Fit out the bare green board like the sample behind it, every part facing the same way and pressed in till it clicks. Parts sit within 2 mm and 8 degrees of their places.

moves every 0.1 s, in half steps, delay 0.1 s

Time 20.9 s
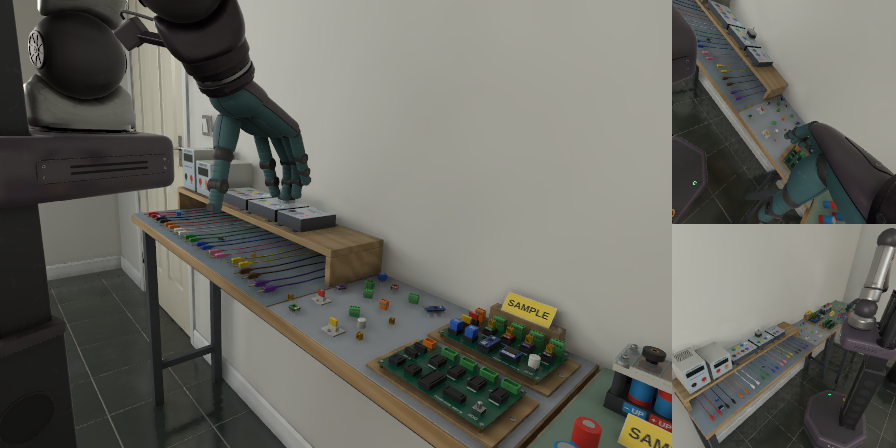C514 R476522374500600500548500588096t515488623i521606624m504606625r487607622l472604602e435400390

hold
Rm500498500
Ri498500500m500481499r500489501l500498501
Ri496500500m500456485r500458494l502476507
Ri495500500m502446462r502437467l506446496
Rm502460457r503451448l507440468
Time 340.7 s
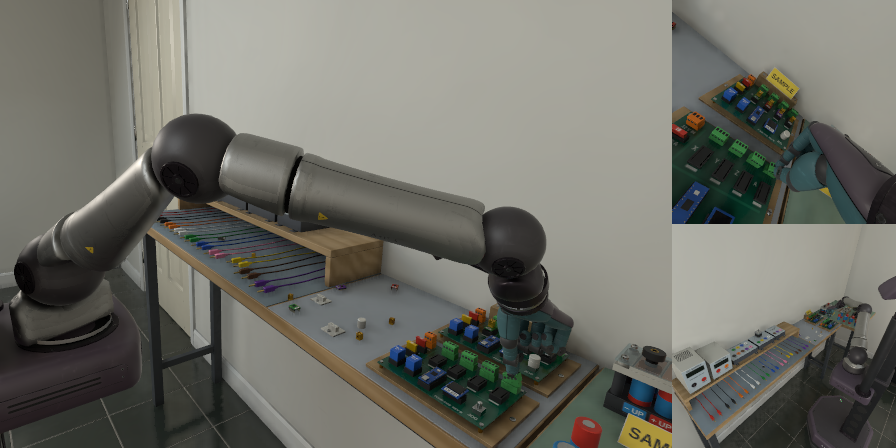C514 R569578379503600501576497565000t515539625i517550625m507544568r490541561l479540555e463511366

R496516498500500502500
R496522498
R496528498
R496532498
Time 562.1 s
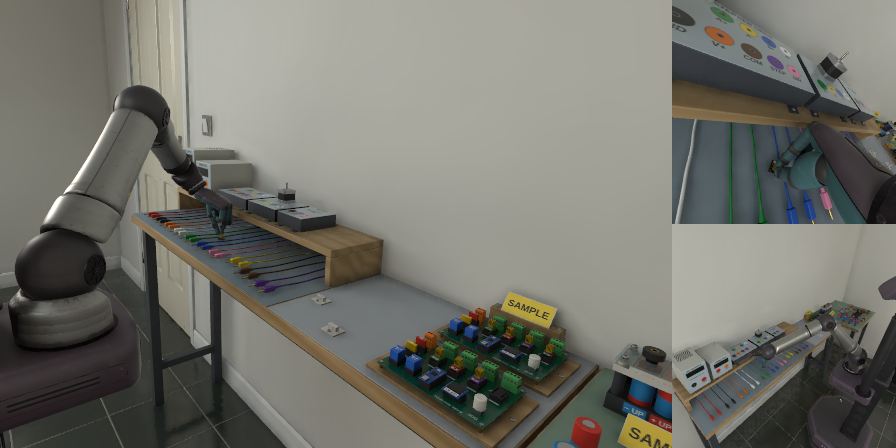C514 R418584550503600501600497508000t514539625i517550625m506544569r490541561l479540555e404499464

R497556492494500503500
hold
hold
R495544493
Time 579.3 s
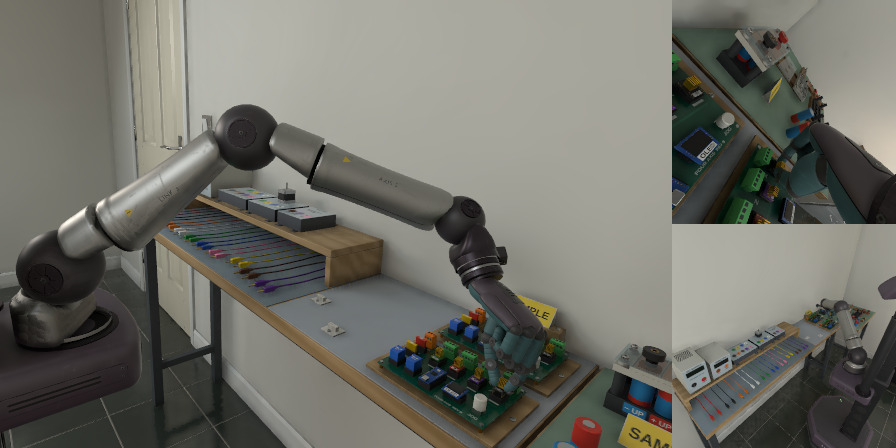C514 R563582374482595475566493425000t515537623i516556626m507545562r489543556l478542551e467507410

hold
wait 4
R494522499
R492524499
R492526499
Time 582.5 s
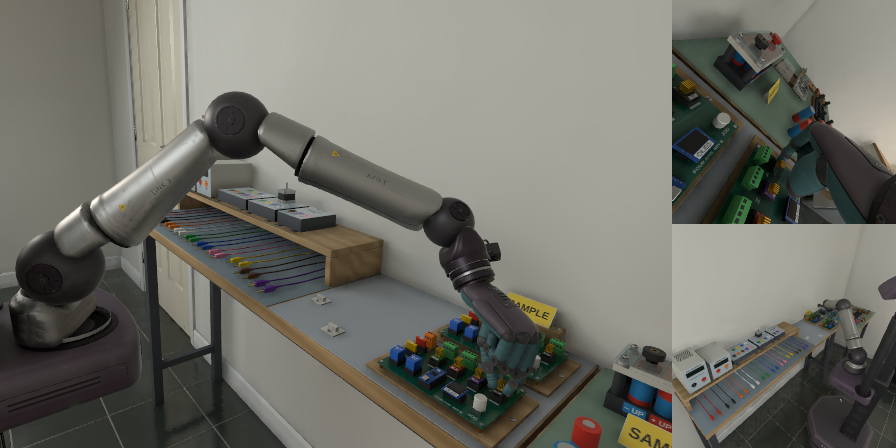C514 R562582373491598482566492425000t516538623i518556625m507545562r489543556l478542551e464502409

R494496497t500502500i500496499
Rt500499500i500501500
Rt500498500i501502500
hold
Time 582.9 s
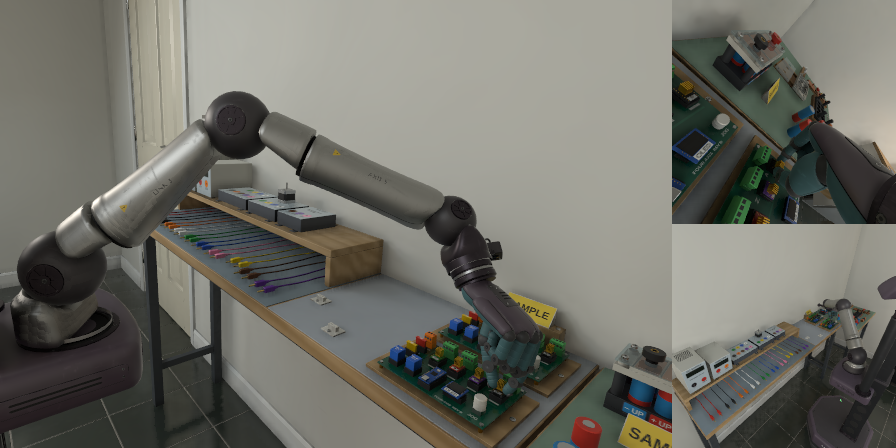C514 R562582373490598482565493425000t516537623i517558626m507545562r489543556l478542551e464502409

hold
Rt500501500
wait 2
R496482500502492500500t500489500i499514499m500499504r500499502l500499501
R494462499504484500500t499482501i498522499m500499506r500498506l501497503
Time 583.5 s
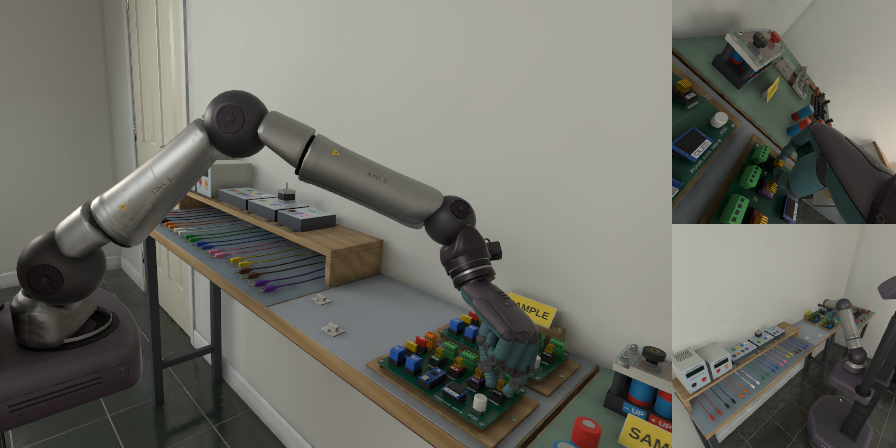C514 R562582373490598482565493425001t516536623i517560626m507545563r489543556l478542551e464502409

R492448501508466501500i498518499m500500506r500499505l501497504
R488448503512450503500t500490501i499506500m500500506r500499503l501499506
R486448503514436503500t500495500m500500505r500500502
R486448503514432503500m500499504r500500502l500500503
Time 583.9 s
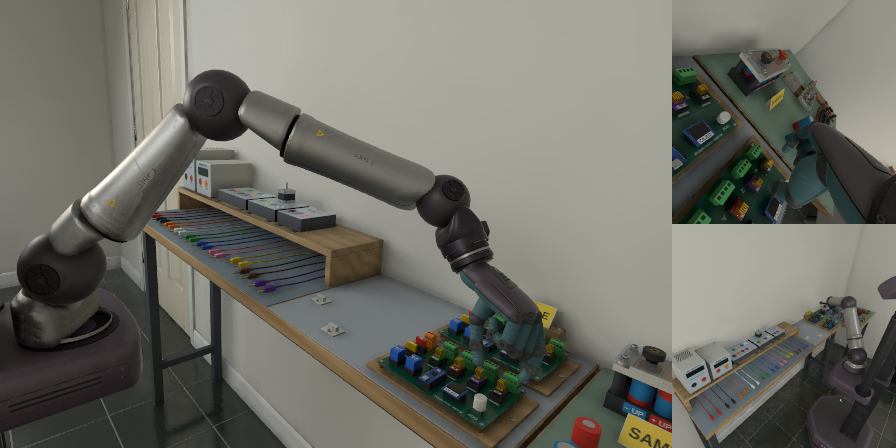C514 R560574373491599485580498441028t515518625i516578625m507544571r490541561l478539556e458496404

R486446503514432501500r500500502l500500502
R485448505514432501500r500500502
R486446503514432501500m500500501r500500502l501500501
R485448505512432499500r500500502l501500501
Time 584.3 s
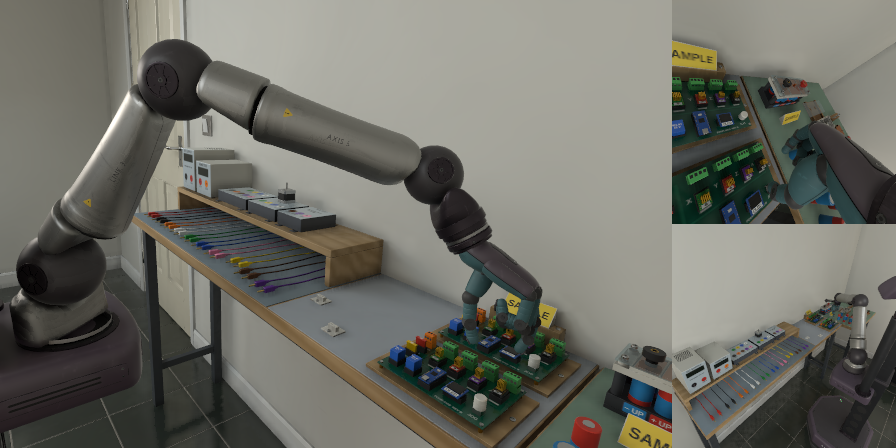C514 R558565374495599491598503478028t515517624i516577625m507543574r490541564l478539559e449489390

R486448503512432497500e473506409
R486450503510434497500r500499501e480516414
R488456501510440497500
R490462501510448497500
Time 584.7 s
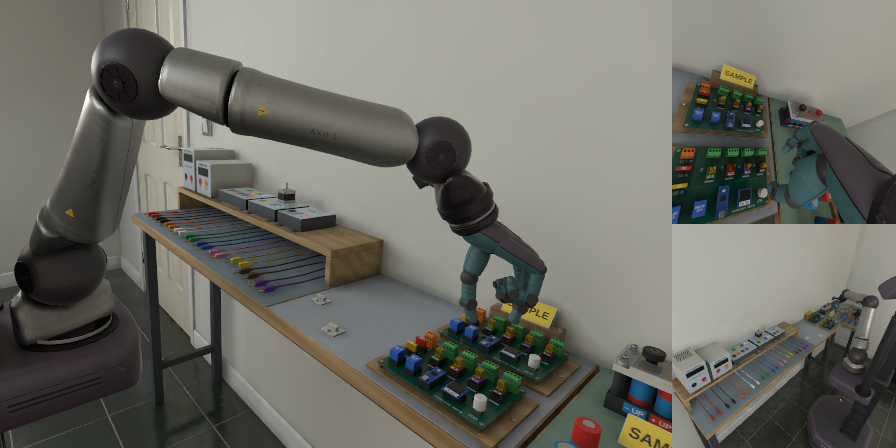C514 R556556375499600495598502519029t515517624i516577625m507543574r490540566l479539560e444489375

R490474501508458499500
R492484501506468499500
R494500501504480500500
R496508502502490500500
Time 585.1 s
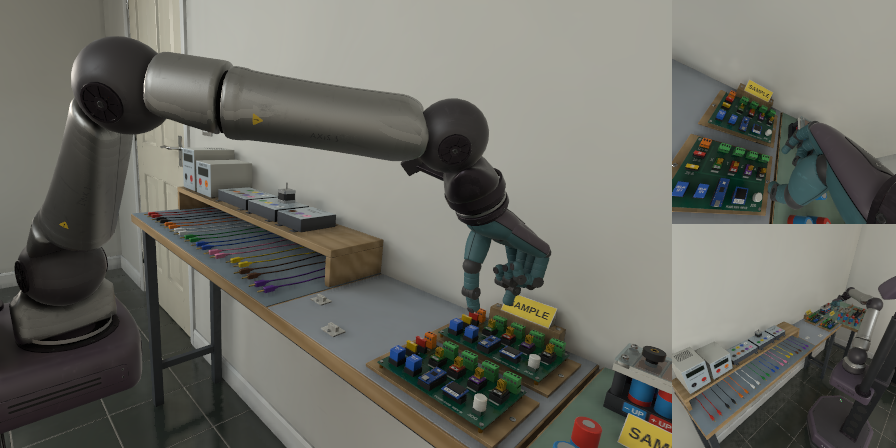C514 R555552375500600500591500542029t515517624i516577625m507543574r490540566l479539560e444493366

R496510502
hold
hold
hold
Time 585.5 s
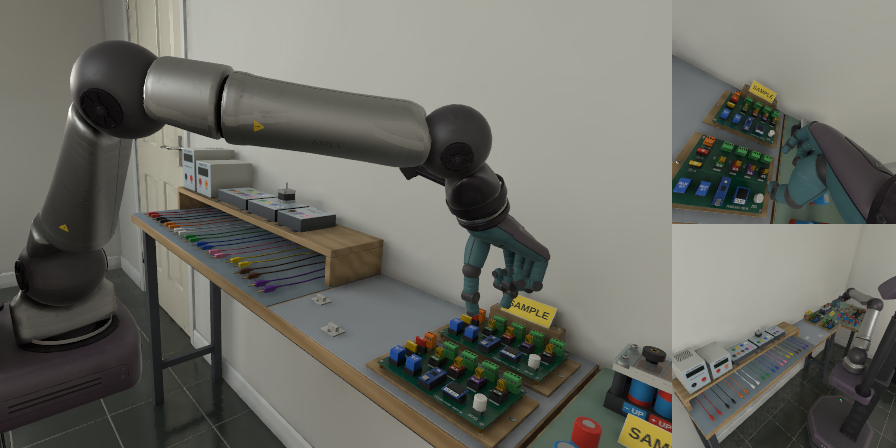C514 R555554376500600500589500545029t515517624i516577625m507543574r490540566l479539560e444494365

hold
hold
hold
hold
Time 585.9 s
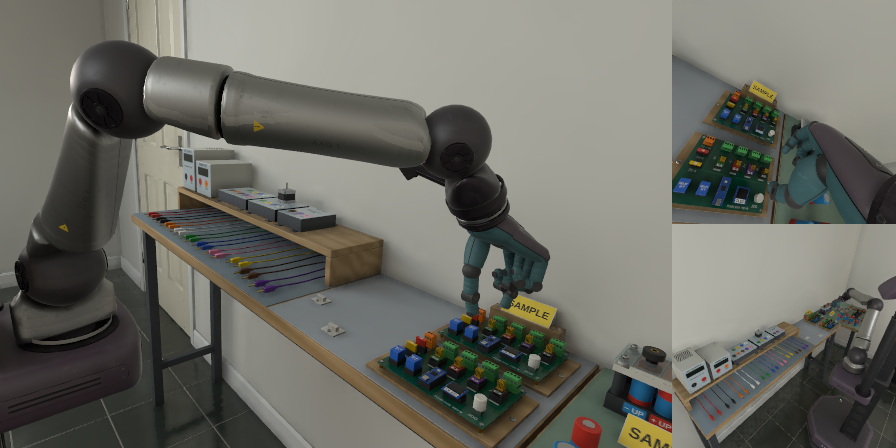C514 R555554376500600500590500545029t515517624i516577625m507543574r490540566l479539560e444494365

hold
hold
hold
hold
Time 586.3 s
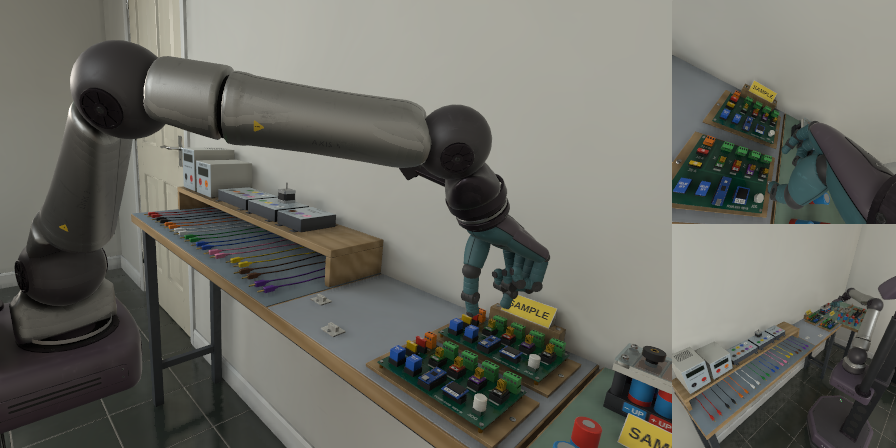C514 R555554376500600500590500544029t515517624i516577625m507543574r490540566l479539560e444494365

done
